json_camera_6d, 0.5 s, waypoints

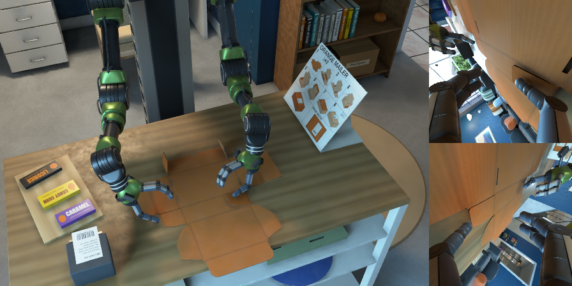R -166 199 1493, 87 39 30, 47 -84 -27, 82, tips 0 -58 145, 12 41 147, -12 41 147. L 50 152 1554, -60 79 -8, 64 54 54, 58, tips 0 34 145, 12 -41 147, -12 -41 147. Base. Camera 1241, -2 -72 -70
{"right": {"position": [-0.166, 0.199, 1.493], "rotation": [-0.146, -0.370, 0.917, 0.465, -0.844, -0.267], "gripper": 0.082, "thumb": [0.000, -0.058, 0.145], "index": [0.012, 0.041, 0.147], "middle": [-0.012, 0.041, 0.147]}, "left": {"position": [0.050, 0.152, 1.554], "rotation": [-0.470, -0.275, 0.839, 0.645, 0.543, 0.539], "gripper": 0.058, "thumb": [0.000, 0.034, 0.145], "index": [0.012, -0.041, 0.147], "middle": [-0.012, -0.041, 0.147]}, "base": [0.000, 0.000, 0.000]}

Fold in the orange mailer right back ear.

{"right": {"position": [-0.187, 0.204, 1.487], "rotation": [-0.146, -0.371, 0.917, 0.467, -0.843, -0.267], "gripper": 0.066, "thumb": [0.000, -0.042, 0.145], "index": [0.012, 0.041, 0.147], "middle": [-0.012, 0.041, 0.147]}, "left": {"position": [0.048, 0.157, 1.560], "rotation": [-0.471, -0.289, 0.833, 0.636, 0.544, 0.548], "gripper": 0.084, "thumb": [0.000, 0.061, 0.145], "index": [0.012, -0.041, 0.147], "middle": [-0.012, -0.041, 0.147]}, "base": [0.000, 0.000, 0.000]}
